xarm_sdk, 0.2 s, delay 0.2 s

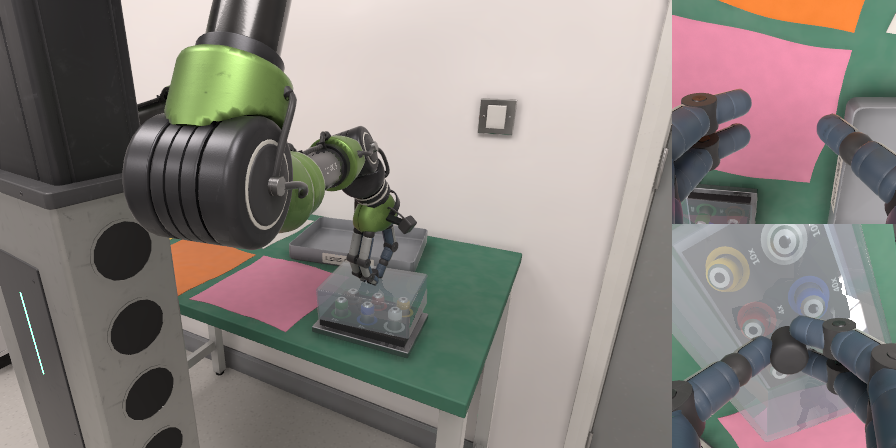R 284 -200 114, 0 0 -100, -98 20 0, 10, tips 0 -14 145, 12 12 146, -12 15 147. L 320 159 191, 0 0 -100, 98 17 0, 39, tips 0 29 145, 12 -27 146, -12 -28 146. Base. Camera -339 -539 469, 78 53 -35, 56 -83 0
right.set_servo_cartesian([284.1, -200.0, 113.9, -179.9, 0.1, -101.6])
right.set_gripper_position(69)
right.move_thumb(0.0, -13.9, 144.9)
right.move_index(11.5, 12.2, 146.3)
right.move_middle(-11.5, 14.6, 147.0)
left.set_servo_cartesian([319.6, 158.9, 191.3, -179.9, 0.2, 100.0])
left.set_gripper_position(264)
left.move_thumb(0.0, 28.6, 145.1)
left.move_index(11.5, -27.5, 146.4)
left.move_middle(-11.5, -27.7, 146.5)
base.move(0.0, 0.0, 0.0)

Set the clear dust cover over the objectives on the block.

right.set_servo_cartesian([284.3, -200.7, 112.5, -181.3, 2.0, -101.7])
right.set_gripper_position(0)
right.move_thumb(0.0, 5.4, 136.5)
right.move_index(11.5, -3.7, 139.4)
right.move_middle(-11.5, -4.4, 139.0)
left.set_servo_cartesian([319.7, 159.0, 191.2, -179.8, 0.2, 100.0])
left.set_gripper_position(268)
left.move_thumb(0.0, 29.1, 145.1)
left.move_index(11.5, -27.6, 146.3)
left.move_middle(-11.5, -28.1, 146.4)
